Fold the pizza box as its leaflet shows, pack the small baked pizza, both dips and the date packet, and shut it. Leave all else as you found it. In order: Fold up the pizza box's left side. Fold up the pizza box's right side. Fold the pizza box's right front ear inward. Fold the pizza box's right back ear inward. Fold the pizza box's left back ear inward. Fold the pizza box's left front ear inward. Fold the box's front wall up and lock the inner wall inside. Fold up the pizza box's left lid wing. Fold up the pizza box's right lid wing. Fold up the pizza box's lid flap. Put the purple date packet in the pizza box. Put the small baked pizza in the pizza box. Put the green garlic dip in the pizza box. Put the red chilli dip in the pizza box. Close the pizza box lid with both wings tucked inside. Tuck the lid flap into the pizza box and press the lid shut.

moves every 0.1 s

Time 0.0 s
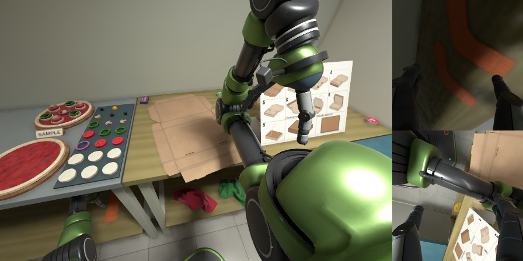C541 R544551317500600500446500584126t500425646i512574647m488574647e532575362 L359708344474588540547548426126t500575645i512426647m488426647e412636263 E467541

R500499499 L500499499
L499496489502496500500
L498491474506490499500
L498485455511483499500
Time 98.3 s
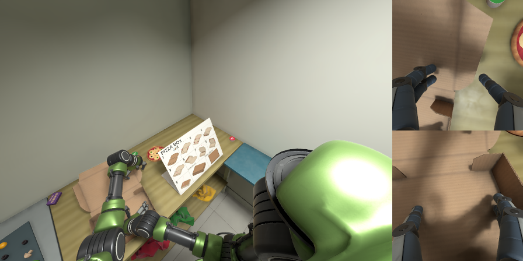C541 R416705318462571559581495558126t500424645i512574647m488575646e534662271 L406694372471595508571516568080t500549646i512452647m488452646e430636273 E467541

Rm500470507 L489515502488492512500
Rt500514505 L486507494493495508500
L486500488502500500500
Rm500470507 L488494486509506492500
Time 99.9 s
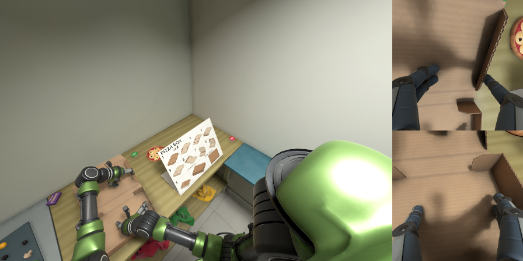C541 R416705318462571559581495558126t500424645i512574647m488574646e534662270 L393691360494595532582487556083t500556645i512457647m488455646e422646256 E467541

L507484494500500500500t500495501m500498500
Rt500516505 L510474491497497503500t500494501i500498500m500499500
L493472493497483502500t500493501i500497500m500497500
L467476497500466498500t500492500
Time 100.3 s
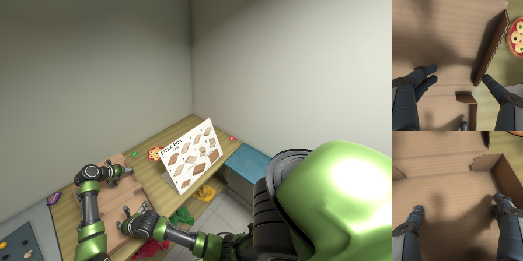C541 R416705318462571559581495559126t500425645i512574647m488574646e534662271 L395685358490595530579489561084t500555645i512454647m488454646e424648254 E467541

Rt500515505m500468508 L445481502503453494500t500492500
L436485504505448492500t500498500
L434485506505447492500
Rt500513505m500468507 L434486506506446492500t500501500
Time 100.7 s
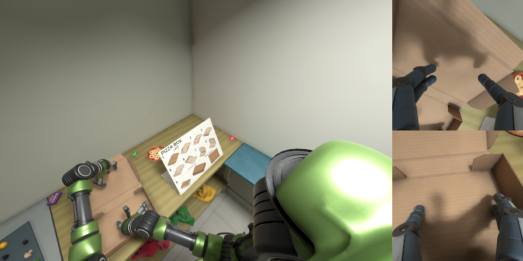C541 R416705318462571559581495559126t500426646i512574647m488574647e534662271 L375679358482595525532482593079t500548645i512452647m488452646e421647255 E467541

Rt500513504 L434486506506446492500t500501500
Rt500512504 L434486507505447493500
Rm500469506 L446496511498460493500
L462508517490476493500
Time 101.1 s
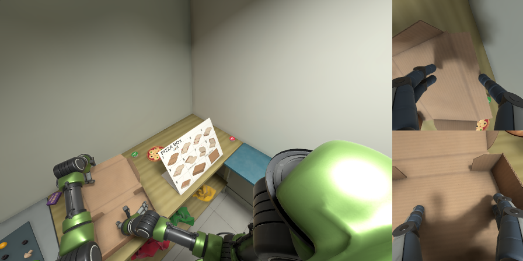C541 R416705318462571559581495558126t500426646i512574647m488574647e534662271 L354675360479596516472478594080t500549645i512452647m488452646e414639262 E467541

Rt500512504 L477519519484489493500
L489524514484495493500
Rt500512504 L498525505487498494500
Rt500511504 L506523494
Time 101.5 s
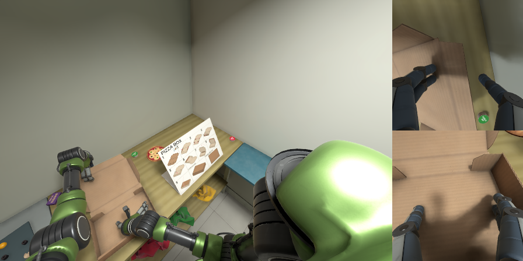C541 R416705318462571559581495558126t500426646i512574647m488573647e534662270 L348682364486599497462497592080t500549645i512452647m488452646e406622276 E467541

L510518487499500500500
L511510484509501505500
L509500486519503509500
Rm500471505 L508494486526504512500
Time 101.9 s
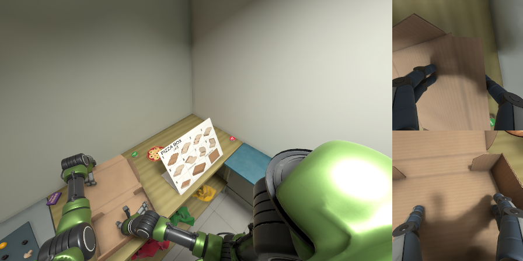C541 R417705318462571559581494558126t500425646i512574647m488573647e534662270 L351686361483598504463489592081t500550645i512452646m488452646e411633268 E467541

L508492485531505513500
Rt500511504 L509492484532505514500
L511493482529504513500t500496500
L512496481524503511500t500493501
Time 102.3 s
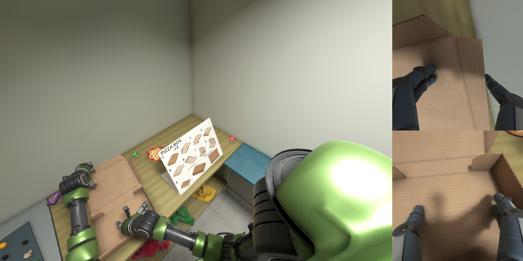C541 R416705318462571559581495558126t500425646i512574647m488573646e534662271 L354681357469587538472454584085t500554645i512453646m488452646e421650249 E467541

Rm500472506 L513500481519503508500
L512505482513502505500t500491500i500497501
L512510483508502503500t500489500
L510512485t500487500i500499500
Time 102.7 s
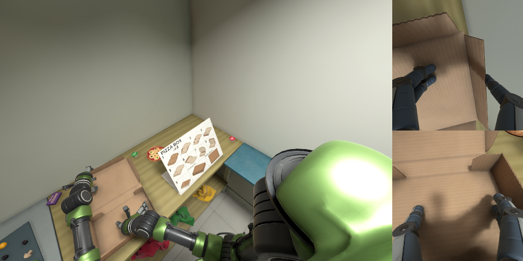C541 R416705318462571559581495558126t500425646i512574647m488573646e534662271 L358681352464577553478438575085t500554645i512451647m488452646e428656237 E467541

Rm500472507 L507513489500500500500t500488501
Rm500473507 L504508493t500489501i500501500
L502500496501500500500
R502513501 L501487498499500499500t500489500
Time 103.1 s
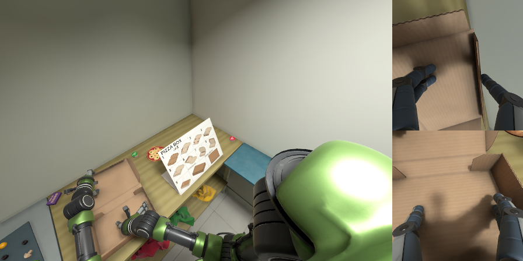C541 R416705318462571559581495558126t500425646i512574647m488573647e534662271 L360683349464576554479437575082t500550646i512452647m488452646e430658234 E467541

R502505502 L501471498491499496500
R500489504 L504461494487498495500
R498466506m500475506 L509460486489498496500
R496455506t500503501m500483503 L511467483
